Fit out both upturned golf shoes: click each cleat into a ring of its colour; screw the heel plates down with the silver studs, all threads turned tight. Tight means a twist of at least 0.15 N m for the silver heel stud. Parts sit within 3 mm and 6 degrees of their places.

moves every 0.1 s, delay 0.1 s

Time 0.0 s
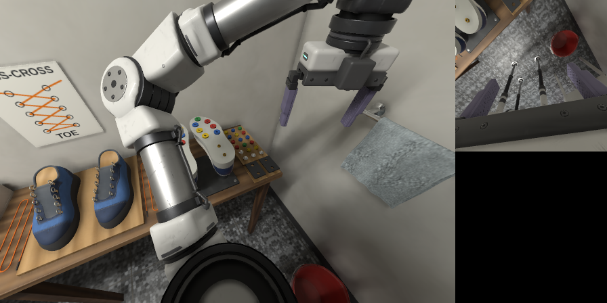C546 R545553313500600500600500499110e466538314

hold
R500497500
R500490500e500491500
R500482500e500482500
R500476499e500477500
R500475500e501477500
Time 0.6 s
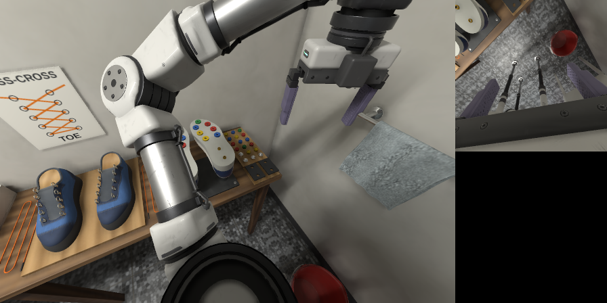C546 R545553313500600500600500499110e466539314

R500476500e501477500
R500481500e499479500
R500488500e498485501
Re499493501
hold
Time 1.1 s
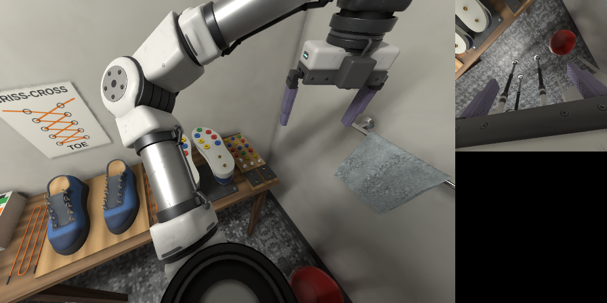C546 R545553313500600500600500499110e466538314

hold
hold
hold
R500500500 B504500500
B517499500
B532498500
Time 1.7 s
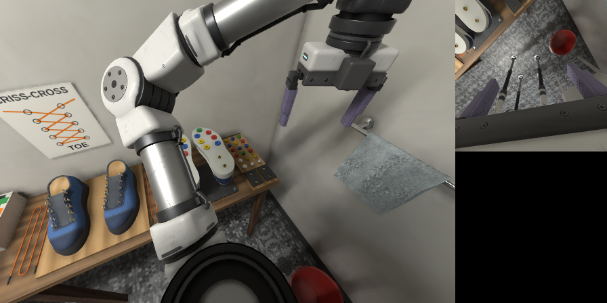C546 R545553313500600500600500499110e466538314

B541497500
B539497500
B527498500
hold
hold
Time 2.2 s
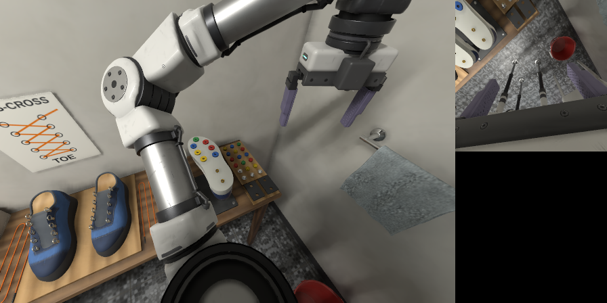C547 R545554313500600499600500499110e466538313

hold
hold
hold
hold
hold
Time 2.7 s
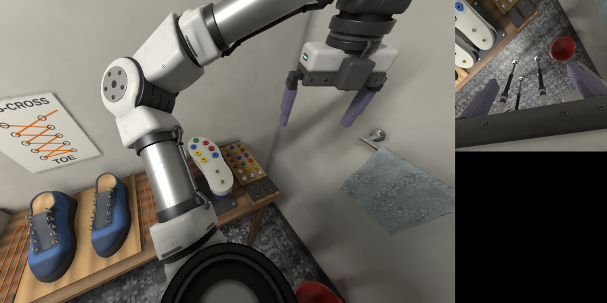C546 R545554313500600500600500499110e466538314

hold
hold
R493506506500497500460
R486512512500494500460
R477519519500493500460e476515495
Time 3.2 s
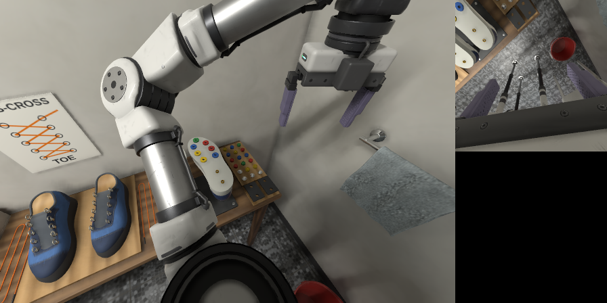C546 R544554314499600500600501500110e465539314

R471523524500493500460e468510485
R467527527500493500460e465510480
R465528529500493500460e465507476
R465529530500493500500e469511479
R464529530501493500500e473515483
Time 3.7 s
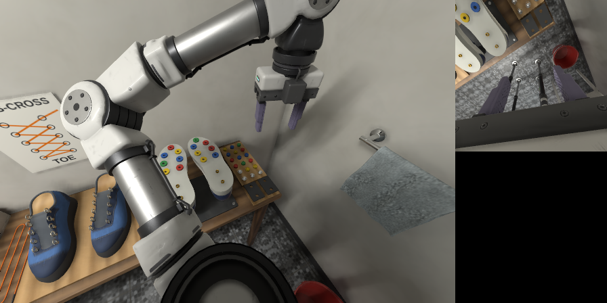C546 R529567326500600499599500513070e449545306

R464530530501493500500e476510480
R464529530500493500500e479508481
R464529529500493500500e482514487
R465530529501493500500
R465530530501493501500e487510489
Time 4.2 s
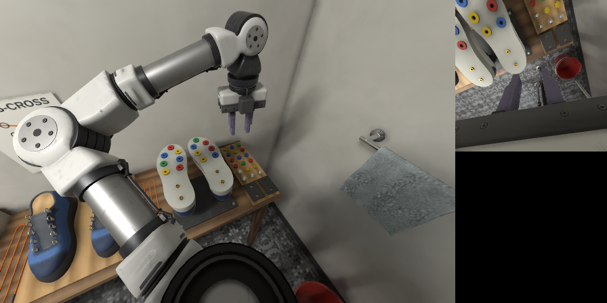C546 R510583342500600499597500526033e437552297

R465529529500493501500e490501487
R468525526500493500500e492503490
R473521522501493500500
R481516517501493500500
R488510511501493500500
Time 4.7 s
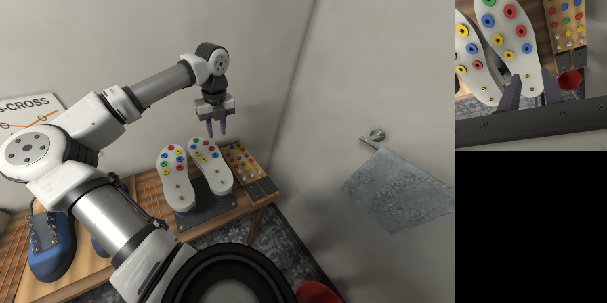C546 R493597356500600500592500538033e432556293

R494505505
hold
hold
hold
R503503509
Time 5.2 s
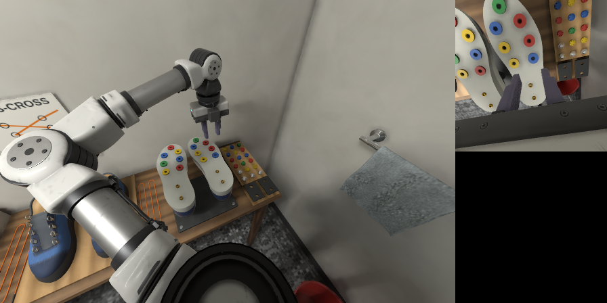C546 R489600359500600500590500544033e431558292

R505506520
R507511533
R509514542
R511517547
R511518550500500500500
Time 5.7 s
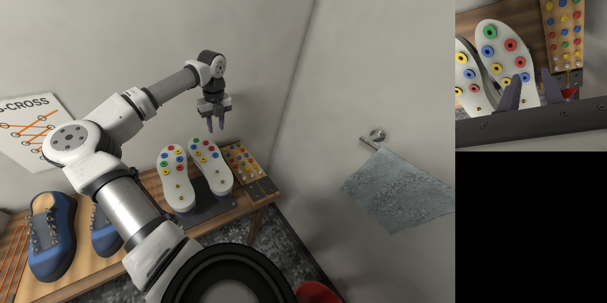C546 R492604372500600500590500544033e437560302

R511522550
R511527547
R509535541
R507541534
R505548524
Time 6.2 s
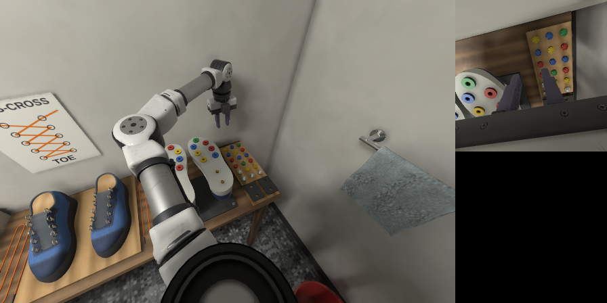C546 R498620398501600499590500544033e453567319

R504552516
R502555509
R500555503500500501500
R500549500
R500541500
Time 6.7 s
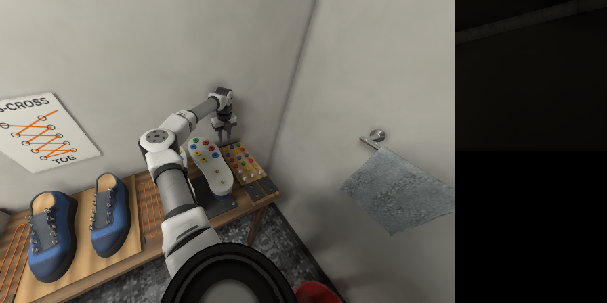C546 R499647404500600499590501544033e459581324

R500530500
R499520500
R500509500
hold
hold
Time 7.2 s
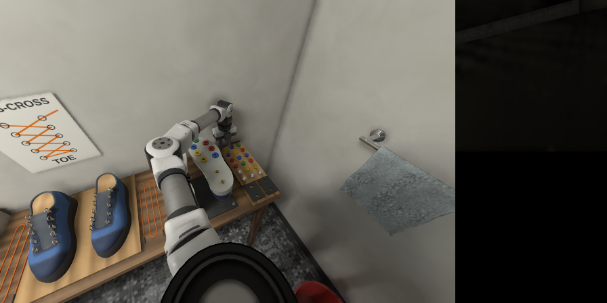C546 R499659404500600499590501544033e460589324

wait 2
R500507500
R501513501
R501513501
R500509500
R500505500500501499500
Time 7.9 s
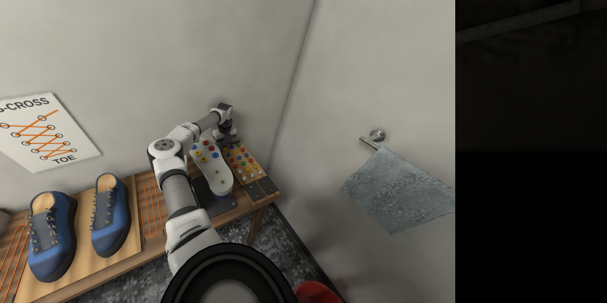C546 R500663404500600499590501544033e461590325

hold
R500500500500500500500
R500500500500500500467
hold
R500500500500500500500
hold
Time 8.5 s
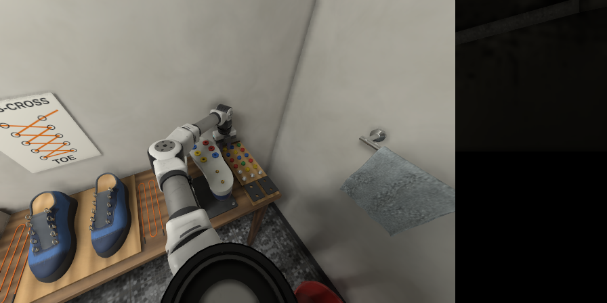C546 R500664404501600499590500543033e461591325

hold
hold
hold
hold
R500490500
R500479500
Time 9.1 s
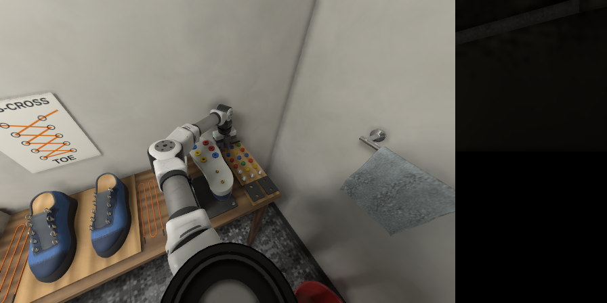C546 R500664404500600499590500543020e461591325

R500466500
R500458500
R500451500
R499449499
R497448497
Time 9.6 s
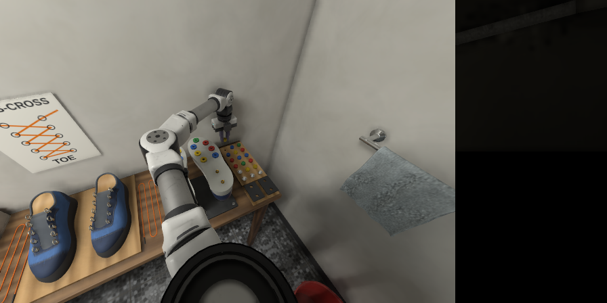C546 R499643404500600499590500543020e459582324

R493449494
R486453488
R478459482
R470471475
R465481470
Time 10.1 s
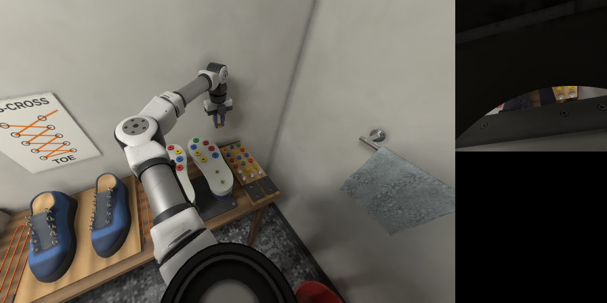C546 R494620399500600500590500543020e454569319

R462490467
R461496466
R460500466
R460500466
R460501466
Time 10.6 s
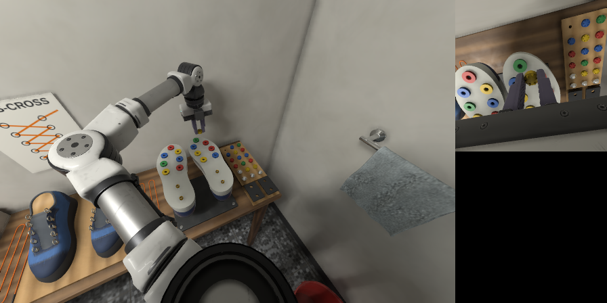C546 R472615380500600500590500543020e435565302

R461503466
R465505470
R471507475
R481510484
R490511492
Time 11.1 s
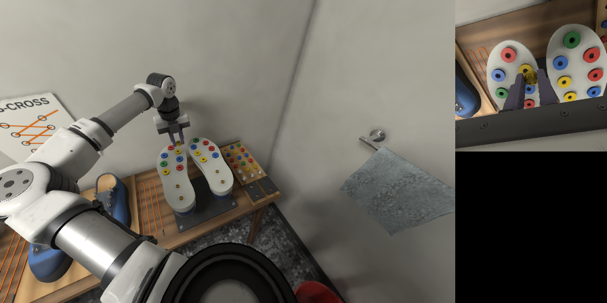C546 R454617365500600500590500543020e423567282

R497507497
hold
hold
hold
R500505501
R501510502
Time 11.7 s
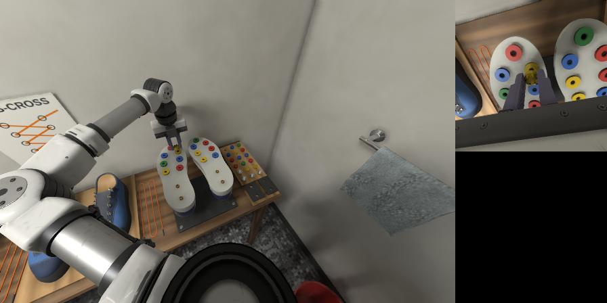C546 R452620363500600499590500543020e421568280

R501511501
R500509500
R499508500
R500508500
R500510500
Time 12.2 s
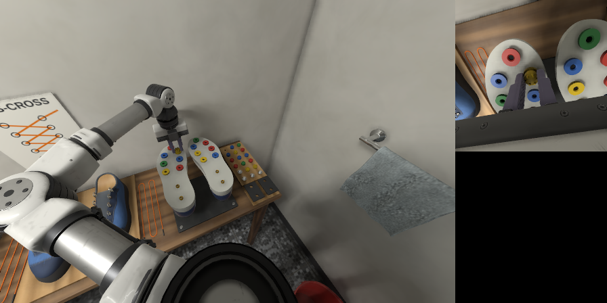C546 R452624364500600499590500543020e421571280

R500513500500500500500
R500514500
hold
hold
R500506500
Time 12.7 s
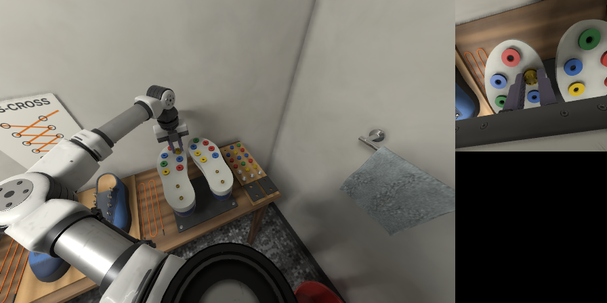C546 R452625364500600501590500543020e421571280

R500500500
R500498500
hold
hold
R500498500500500500513
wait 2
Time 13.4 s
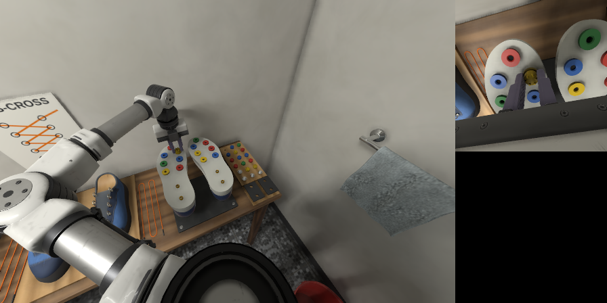C546 R453625364500600500590500543020e421570280

hold
hold
hold
R501496501
R504486503
R513480510
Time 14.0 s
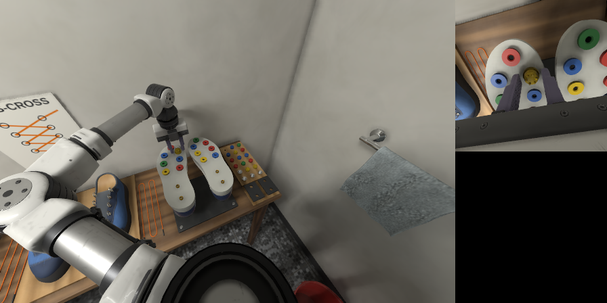C546 R453624364500600500590500543033e421570280

R525481520
R536487528
R542492533
R544496534
R544499535
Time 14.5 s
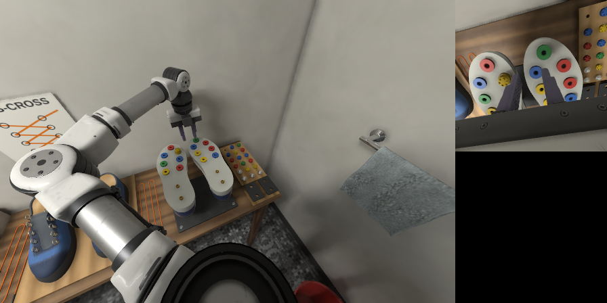C546 R464616373500600500590500543033e430566294

R544500535
R544501535
R544502535
R543505534
R541513532
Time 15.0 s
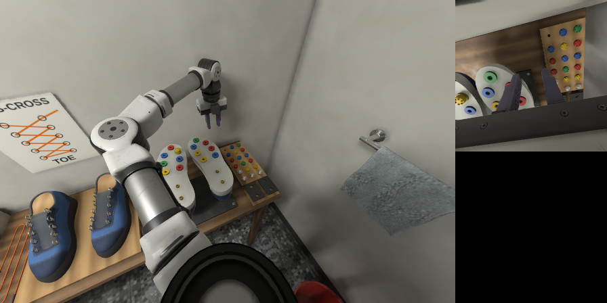C546 R490615394500600499590500543033e449566315

R538524530
R531536525
R521546518
R511553509
R504556504
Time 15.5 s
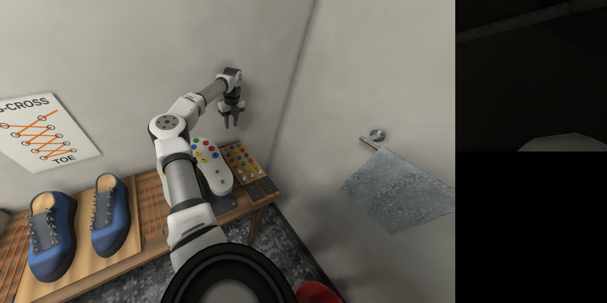C546 R508630408500600499590500543033e468574328

R501553501500500500500
R500547500
R500537500
R499525500
R499514500
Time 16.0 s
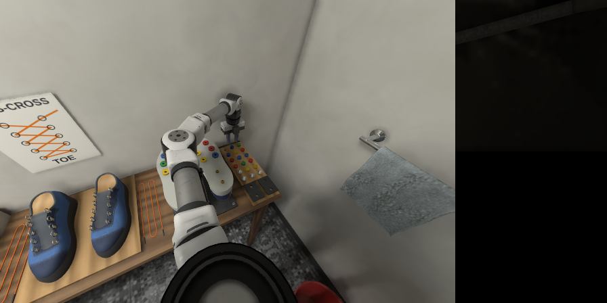C546 R509656409500600499590501543033e470587329

hold
R500501500
hold
hold
R500506500
R500512500
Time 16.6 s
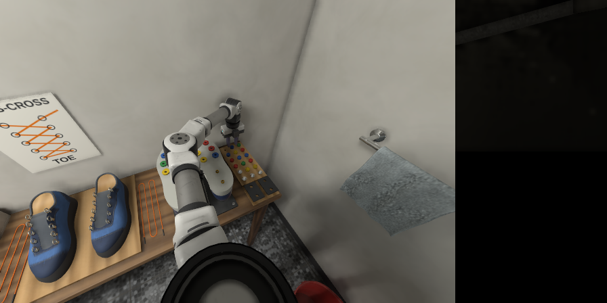C546 R509659409500600499590500543033e470589329

R500513499
R500509500
hold
hold
hold
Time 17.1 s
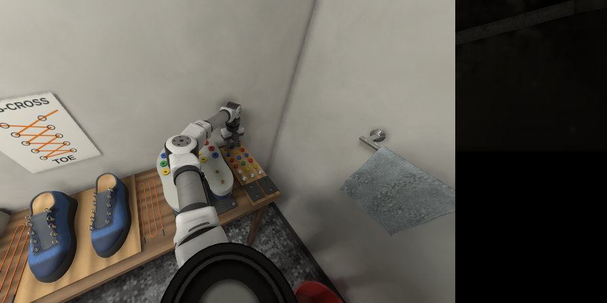C546 R509664409500600499590500543033e471591329

R500500499500500500467
hold
R500500500
hold
hold
hold
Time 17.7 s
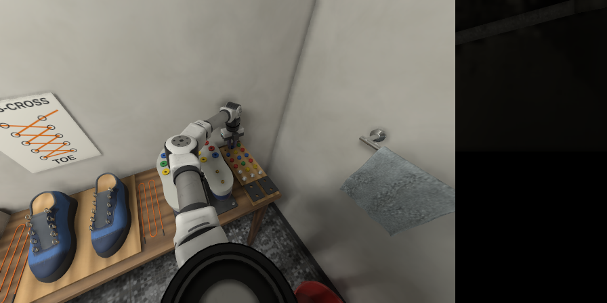C546 R509664409500600499590500543020e471591329

hold
hold
R500490500
R500477500
R500463500
R500453500
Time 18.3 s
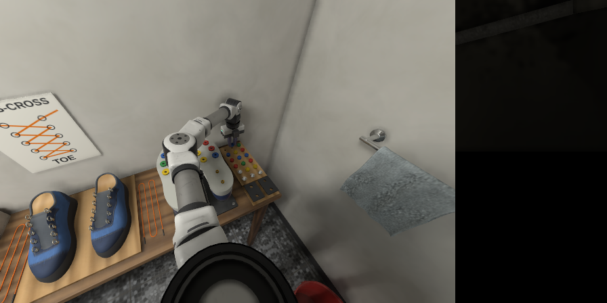C546 R509658409500600499590500543019e470589329

R500446500
R499443499
R494444496
R487447491
R477454483
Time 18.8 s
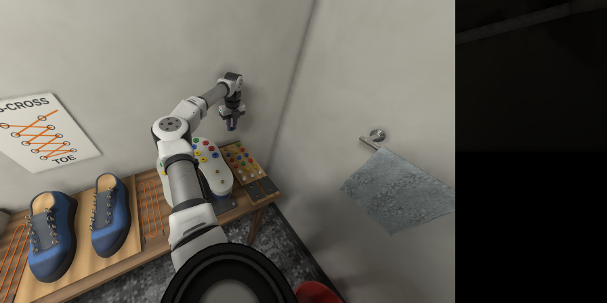C546 R508629408500600499590500543019e468574328

R467464476
R459477471
R455488468
R454496466e456500465
R453500466
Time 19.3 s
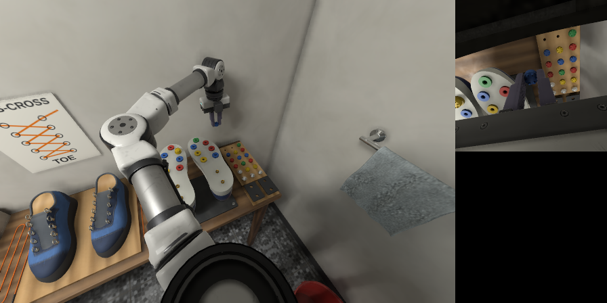C546 R490615395500600500590500543019e450565316

R453501466
R453501466
R453500466
R453500466
R453501466
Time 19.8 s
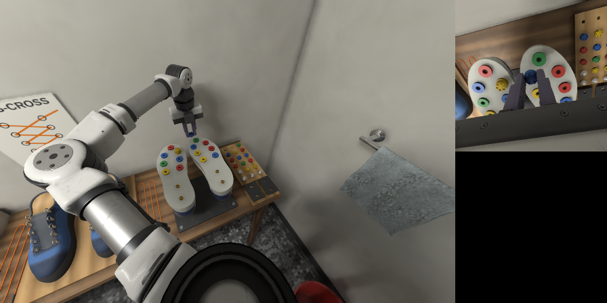C546 R463615375500600500590500543019e430566295

R454502466
R459505470500500500500
R466507475
R477509483
R488510491
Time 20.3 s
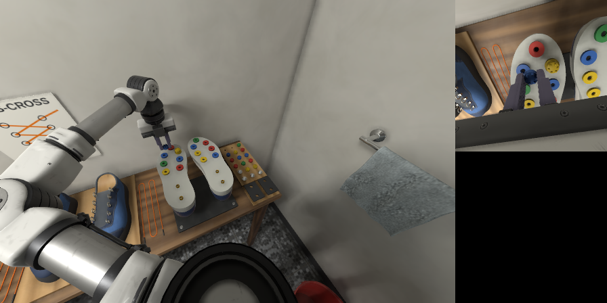C546 R442617360500600500590500543019e419568274

R495507497
hold
R500500500
hold
R500501500
R500505500
R501510500
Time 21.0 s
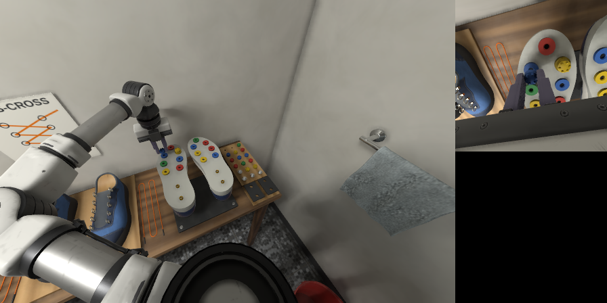C546 R440620358500600500590500543019e418569271

R501511501
R500509501
R500508500
R500508499
R500510500
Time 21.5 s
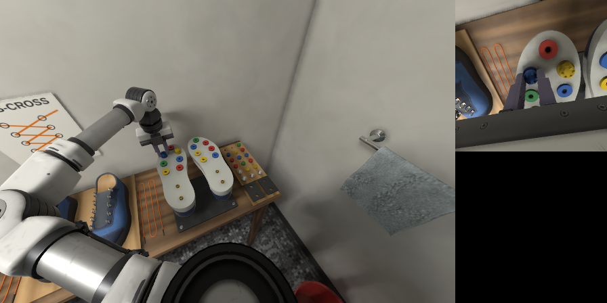C546 R440624358500600500590500543019e418571272

R500513500
R500513500
R500513500
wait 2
R500506500
R500500500
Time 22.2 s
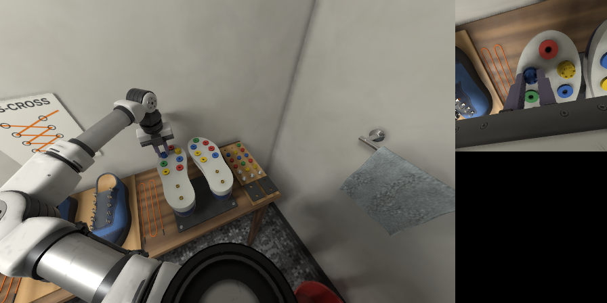C546 R440624359500600501590500543019e418572272

R500499500
hold
hold
R500499500500500500514
hold
hold
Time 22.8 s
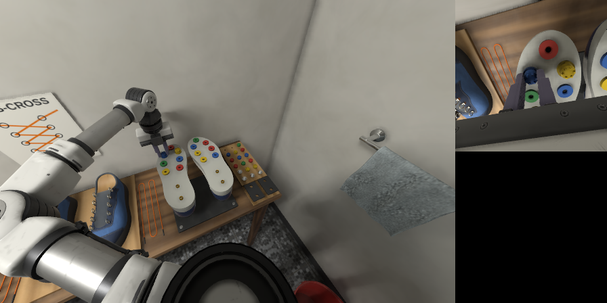C546 R440624358500600500590500543019e418571271

hold
hold
hold
R502495501
R505486503
R514481509
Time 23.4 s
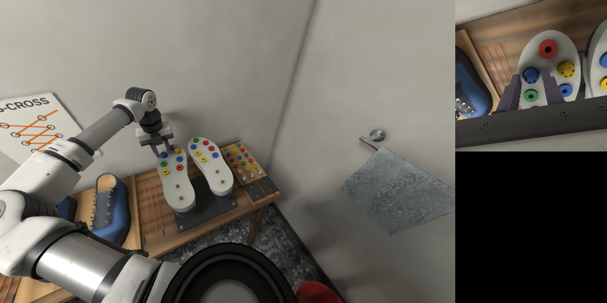C546 R440623358500600500590500543033e418571272

R526482518
R537486526
R544492530
R546496532
R546499533
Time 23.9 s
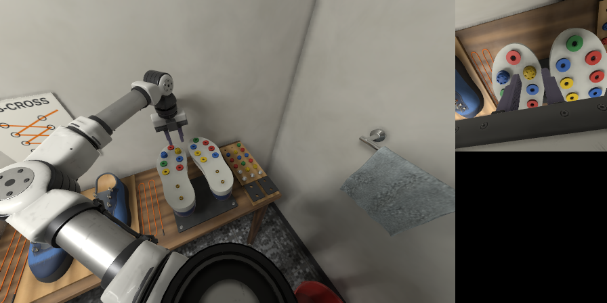C546 R453615367500600500590500543033e424566285

R546500532
R546500532
R546500532
R546500532
R546500532
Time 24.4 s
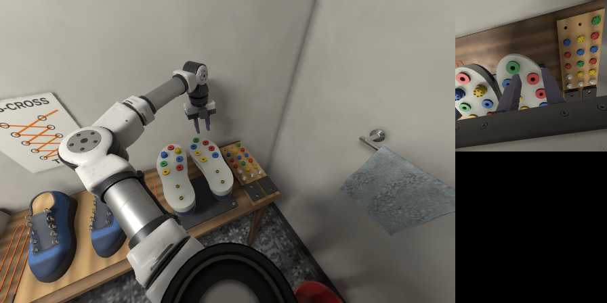C546 R480615386500600499590501543033e439565306

R546500532
R546502532
R545505532
R543513530
R539524528
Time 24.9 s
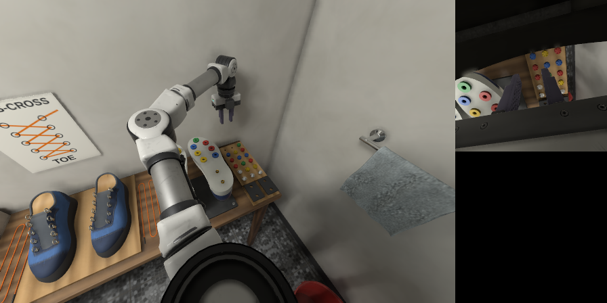C546 R504616403500600499590501543033e463567324

R532536523
R522546516
R512553509
R504556504
R501553501
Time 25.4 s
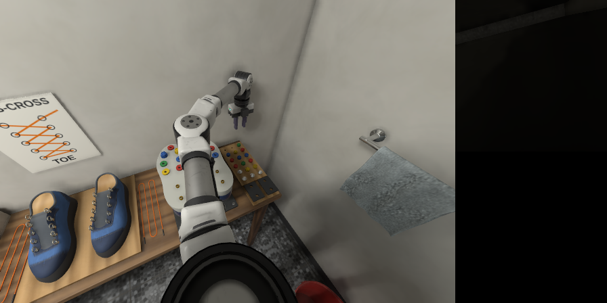C546 R519635413500600499590501543033e480577332

R499547500
R499536500
R499525500
R500514500
hold
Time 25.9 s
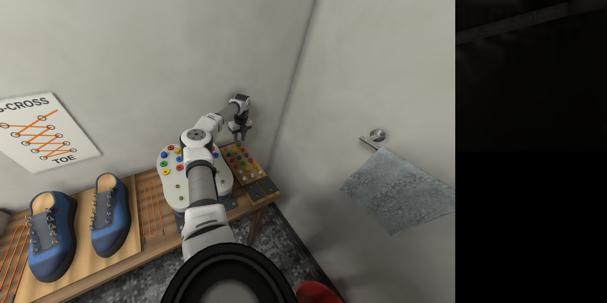C546 R519658413500600499590500543033e481588333

hold
hold
R500500500
R500501500
R500507500
R500513500
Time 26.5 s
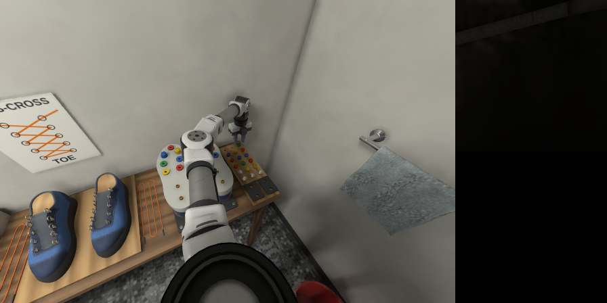C546 R519659413500600500590500543033e481589333

R500514500
R500509500
R500504500
hold
hold
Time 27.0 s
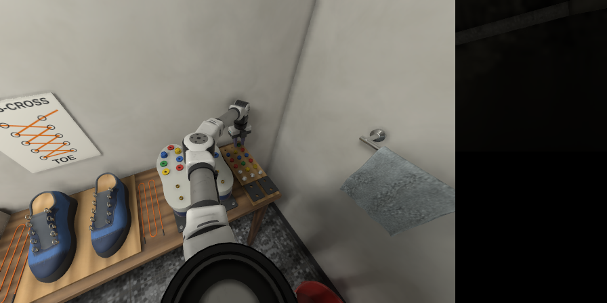C546 R519664413500600499590500543033e482592333

R500500500500499500467
hold
R500500500500500500500
hold
hold
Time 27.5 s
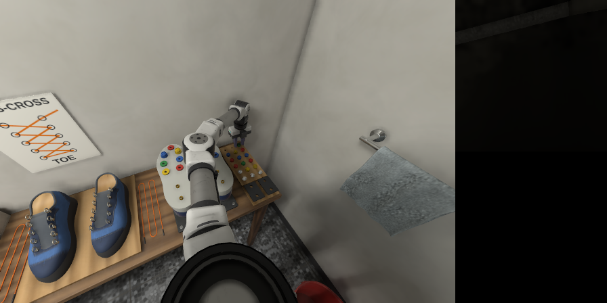C546 R519664413500600500590500544028e482592333

hold
hold
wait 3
R500489500
R500477500
R500463500
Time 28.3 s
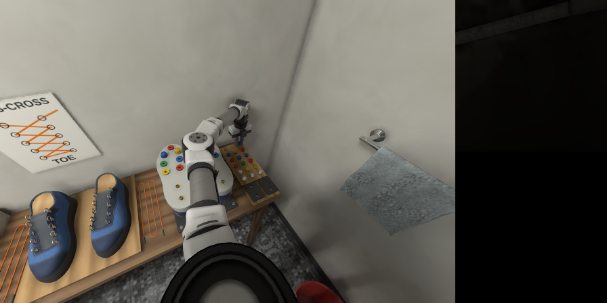C546 R519661413500600500590500544020e482591333

R500454500
R500447500
R499444499
R495444496
R488446492
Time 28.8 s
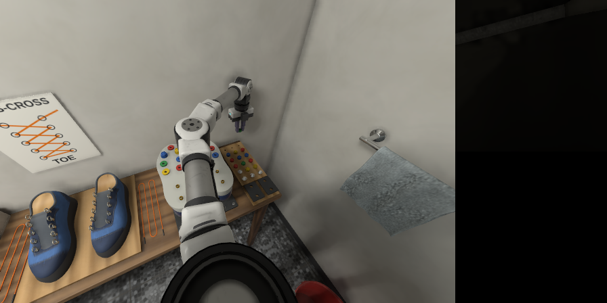C546 R519635413500600500590500544020e480578332

R477454486
R466463480
R458477474
R454488471
R452496469
